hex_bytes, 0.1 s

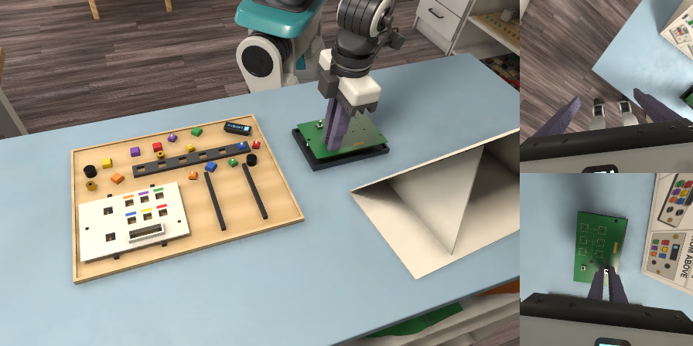R 156 508 522, 0 100 0, 33 0 -95, 11. L 520 319 902, 0 100 0, -41 0 -91, 128. Base. Camera 552, 2 76 65, 100 -3 0

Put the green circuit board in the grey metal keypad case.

7FF807822800800800FF1800800800800800800000800800800
